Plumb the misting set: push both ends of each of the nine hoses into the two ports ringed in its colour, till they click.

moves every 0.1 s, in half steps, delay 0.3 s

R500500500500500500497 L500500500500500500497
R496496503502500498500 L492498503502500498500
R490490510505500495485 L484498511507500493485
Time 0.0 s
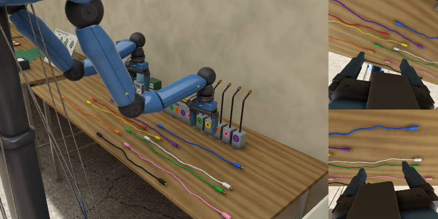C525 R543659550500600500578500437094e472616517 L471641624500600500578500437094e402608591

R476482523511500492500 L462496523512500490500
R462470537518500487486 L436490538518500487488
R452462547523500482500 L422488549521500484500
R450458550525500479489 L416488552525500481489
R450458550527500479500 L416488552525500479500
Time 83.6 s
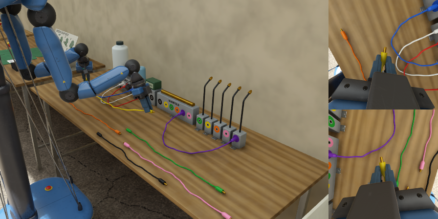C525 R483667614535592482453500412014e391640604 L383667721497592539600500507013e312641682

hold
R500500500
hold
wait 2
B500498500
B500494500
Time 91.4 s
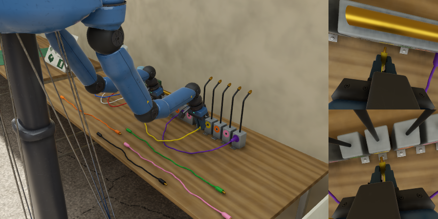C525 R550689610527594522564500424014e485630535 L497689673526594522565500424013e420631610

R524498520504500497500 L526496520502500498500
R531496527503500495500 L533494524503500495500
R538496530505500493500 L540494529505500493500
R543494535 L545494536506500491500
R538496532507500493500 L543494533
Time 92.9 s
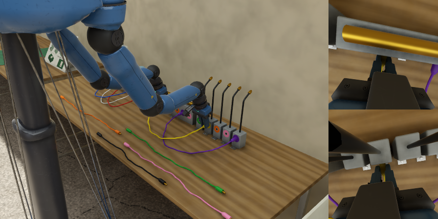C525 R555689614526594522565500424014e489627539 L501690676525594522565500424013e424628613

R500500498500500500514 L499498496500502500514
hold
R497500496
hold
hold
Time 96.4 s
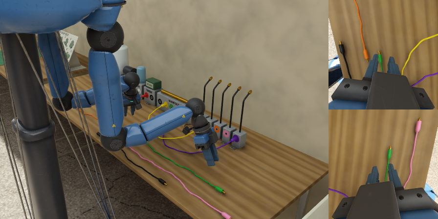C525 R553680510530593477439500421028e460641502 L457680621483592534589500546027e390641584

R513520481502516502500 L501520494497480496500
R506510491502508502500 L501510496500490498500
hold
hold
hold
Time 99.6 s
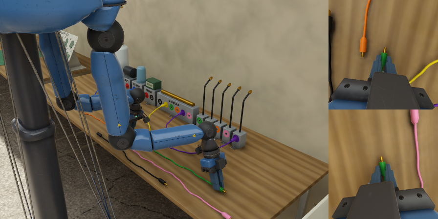C525 R556696503524594474426500433014e463641502 L458696619479594527580500561013e392641584

R498426511497474496500 L511426502505536503500
R493428528497472496500 L517428505505536503500
R489432549497470496500 L524432510502536502500
R483444572498468498500 L531444517502532502500
R476456592498468498500 L538456519504528501500
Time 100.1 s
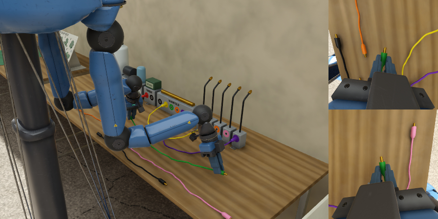C525 R554675508534592479447500415014e460641502 L461675619490592537596500527013e391641584

R474464600500468498500 L540462521504524499500
R472466603500470498500 L540464521502522500500
R474466602500470498500 L538464519502522500500
R474466602500470500500 L538466519502524500500
R474466604502470500500 L540466521502524500500
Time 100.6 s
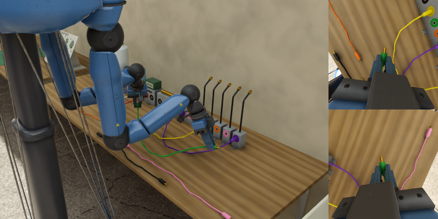C525 R548664531540591487472499404014e460641503 L471664624498591541600500504013e399641586

R475470606502470498500 L541468523502524500500
R479480608500468500500 L540478527502526500500
R482490611500466502500 L541488533500528498500
R488502612500466502500 L540502543498530498500
R492516611501464504500 L542516549498534500500
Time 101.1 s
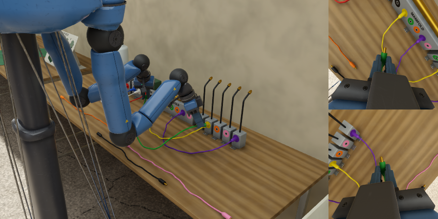C525 R541656560543590499501499400014e466641510 L482655631508591542598500480013e408639589

R497528608501464506500 L541526556496534501500
R501536606501464506500 L537534558494534501500
R503542605499464506500 L537540558496536503500
R502546601499466504500 L537544556496534503500
R503554595499468504500 L534552555496532503500
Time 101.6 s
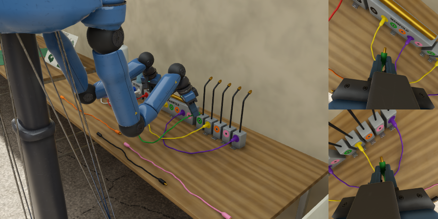C525 R539662593537592514537499407014e473637523 L494662647520592533585500448013e414637595

R504566587499470504500 L530564551496530503500
R503578575501474504500 L526578542496524501500
R505584558501480504500 L522584533498520500500
R507572537500488502500 L516570523500512500500
R508552519 L510550512500506500500
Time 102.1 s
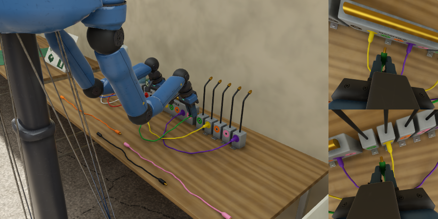C525 R539678615529594520560499420014e479631536 L502677660525594524569500428013e420633604

R505528507500498500500 L505526503
hold
L500500498
hold
R502500500
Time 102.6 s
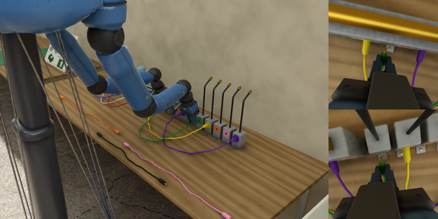C525 R540690621527594522565499424014e482628541 L505689663527594522564500424013e422631606

R509498504502500500500 L509500506
R518496511 L516500511
R521496514 L521498514
R521496516502502500500 L521500516
R526496520 L526496522502500498500
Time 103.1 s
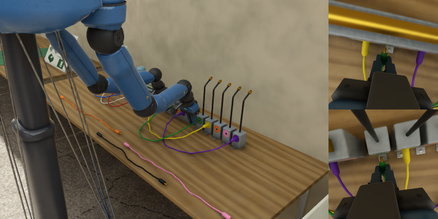C525 R542690622527594522565500424014e483627542 L507689665527594522565500424013e424630608

R533496526505500495500 L533496526505500495500
R538494530 L538494532
R543494535507500493500 L545494536507500493500
R541496533 L543494537
L538496530
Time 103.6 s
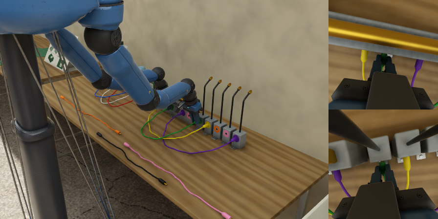C525 R545689624526594522565500424014e487622547 L509689667524595521565500424013e430625612

R538494530
L538496530508500488500
hold
hold
R529494523 L528498521507500493500
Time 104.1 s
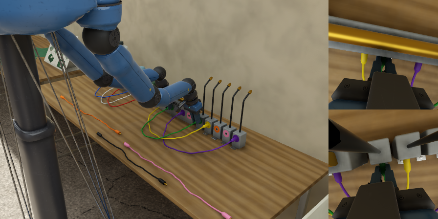C525 R545689625525594521565500424014e488621549 L510689667525595521565500424014e431624613

R519496515507502493500 L519498513505500493500
R507496505503502495500 L507500505503500495500
R500498498502500498500 L500500498502500498500
R499498496 L499502496
hold
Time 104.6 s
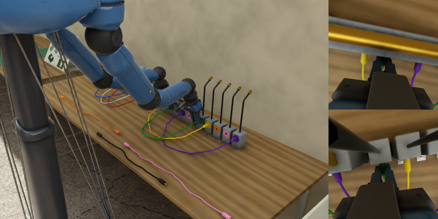C525 R545689625526594522565500424014e487624546 L510689667525594521565500424013e429626611

hold
R500498498500502500514 L500502498500500500514
hold
R499498496500500500500
hold
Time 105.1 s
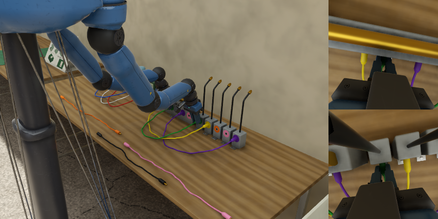C525 R545689625526594522565500424014e486624545 L510689667526594522565500424013e428627610

hold
hold
hold
hold
hold
L500498498
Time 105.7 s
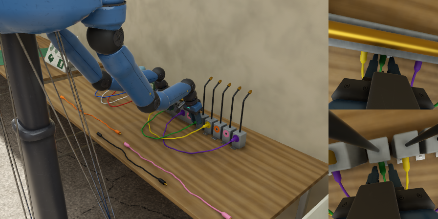C525 R545689624526594522565500424028e486625545 L509689667526594522565500424027e428627610

R498498500
hold
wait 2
R493478493 L493478495
R485458482500502500500 L484458489500498500500
R470450459502510500500 L462448472500490498500
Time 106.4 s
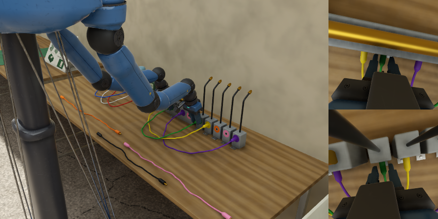C525 R545689624526594522565500424028e486625545 L509689667526594522565500424027e428627610

R460450434502518498500 L441450456502482498500
R454466413500526498500 L425466447502476500500
R452484403500532498500 L416482442502470500500
R451492399500534498500 L414492442502468500500
R451494399500534498500 L414494442502466500500
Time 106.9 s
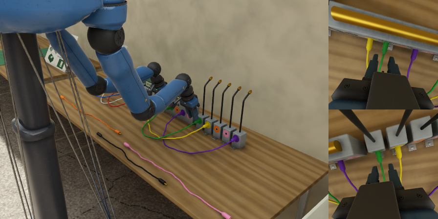C525 R538678614529593521557500418028e476634532 L500678660525594525572500430027e416635601

R451496399500534498500 L414494442502466500500
R451494399500534498500 L412494443502468500500
R451492399500534498500 L414492442502468500500
R451494397500534498500 L414492442502466500500
R449494400500534498500 L412494443502466500500
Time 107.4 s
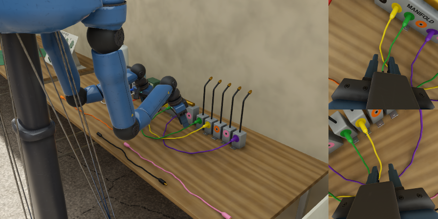C525 R523675583537593510525500403028e462641511 L474675642516593534591500458027e395641587

R449494400500536498500 L412494441502468502500
R451494397500536498500 L414492440502468502500
R451494399498534498500 L414492442502468500500
R449494400498534498500 L414494442502466500500
R451494401498534498500 L416494442502466502500
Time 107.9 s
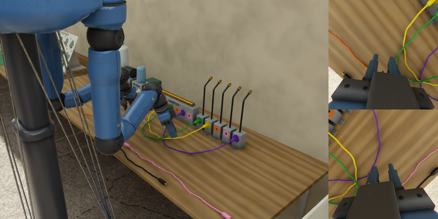C525 R510673555540592498493501400028e450640488 L450673625505592539599500488027e374640579

R456500406498534498500 L421500447500466502500
R464506413500536500500 L429508454500464502500
R479516431500536502500 L447518465498462500500
R495528448501534504500 L465528478496462499500
R505536462501532506500 L478536492494462499500
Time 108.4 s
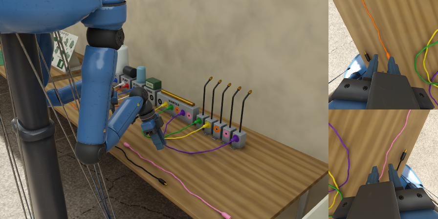C525 R498673531539591486464501407028e440634467 L430672612493591541599500517027e355636580

R513540473503532506500 L489540498494462499500
R516540477503532506500 L494542499493464497500
R516538479503530504500 L494538499495466497500
R511530484505524503500 L494530499496472499500
R508522486502516502500 L498522498498480498500
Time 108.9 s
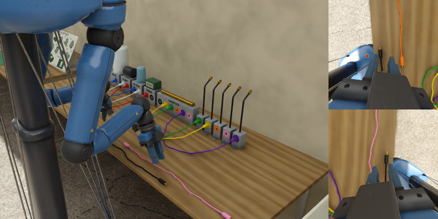C525 R499683518527593476434500425028e431633471 L422682608480593531584500554027e355636579

R503510493500508500500
L500502500500498498500
R500500500
hold
R500502500 L498502500
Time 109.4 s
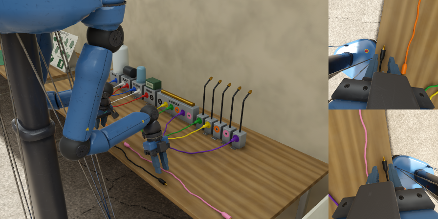C525 R501688515522594474424500435028e430634475 L421687607477594526575500566027e356636577

R498514500 L498516502
R498528500500502500500 L498532502
R496540501 L496542503500502500500
R496546501 L496546503
R498540498 L498540502
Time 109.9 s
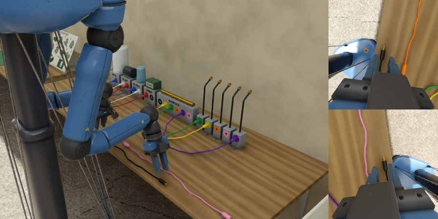C525 R500690515522594474424500435028e430634475 L421690608477594526575500566027e356636577

R500528498 L500528500
R500514500 L500514500
L500504500
hold
R500500500500502500472 L500500498500500500472
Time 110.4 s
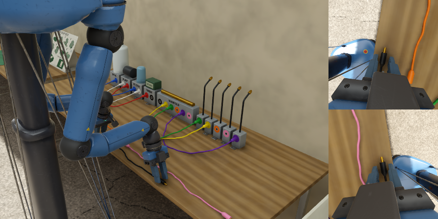C525 R500700515522594474424500435028e430634475 L420700608477594526575500566027e356636576

hold
hold
hold
hold
hold
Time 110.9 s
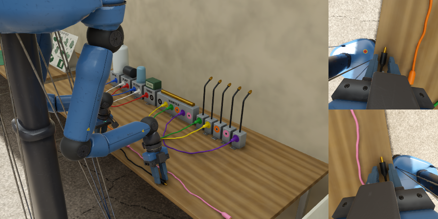C525 R500700515522594474423500436015e430634475 L420700608477594526575500566015e356636577

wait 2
R500488502500496500500 L505488503500506500500
R503474506500492500500 L509472506500514500500
R508456509500488500500 L514456510502522502500
R510442512498486498500 L518444511502528502500
R513436514498484498500 L521438513502530502500
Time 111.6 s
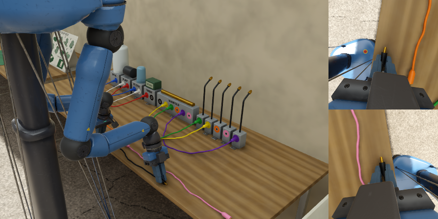C525 R500698515523594474424500435014e430634475 L421698608478594526578500563013e356636576

R513436514498484498500 L523436514502532502500
R513436514497484496500 L523434514502532502500
R511436514497482496500 L523436512502532502500
R511436514498482498500 L523438512504532501500
R513440514498484498500 L521440513504530501500
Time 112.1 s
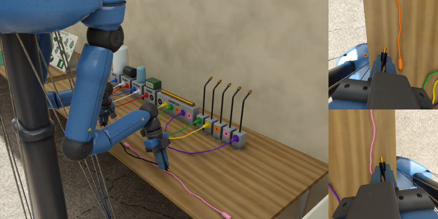C525 R503682519528593476435500424014e432634475 L426682612486593533592500539013e357636577

R510454510498488498500 L516452509502522500500
R505470507500492498500 L511468506502514500500
R503484504 L507486503500508502500
L502496502
L500500500500500500500
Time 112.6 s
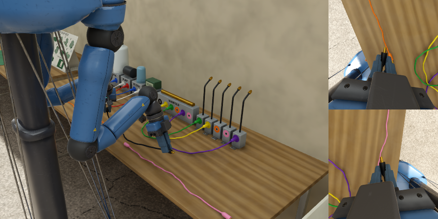C525 R506667522533592479446500416014e436636477 L432667615495592538599500514013e361637578

hold
B500501500
B500505500
B500512500
B500521500
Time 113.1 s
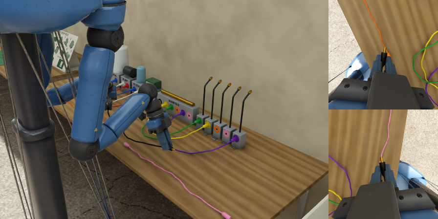C525 R506666523533592480447501415014e436636478 L432666615495592539599501512013e361638578

R495498505498500500500 B500529500
B500537500
R497496505 B500543501
B500548501
B500551500
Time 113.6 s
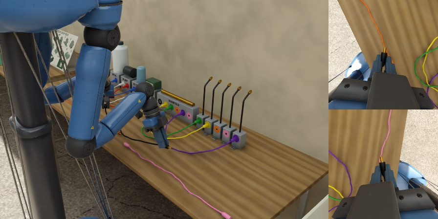C525 R500666530533592480447500415014e428636488 L426666622495592539599501512013e353638588

B501553500
B501554500
B500554500
B500552500
B500549500
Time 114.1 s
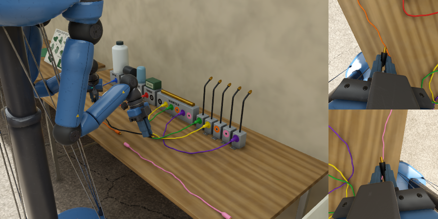C525 R481666552533592479447500415014e410636510 L408666644495592539599500512013e335638610

B500545500
B500540500
B500533501
B500526500
B500518500
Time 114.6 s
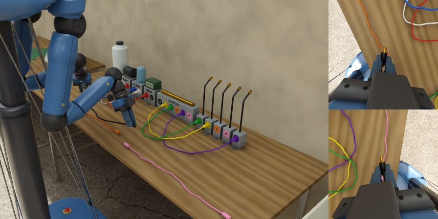C525 R463666573533592479447500415014e393636530 L389666666495592538599500512013e317638630

B500509500
hold
hold
hold
R500500500
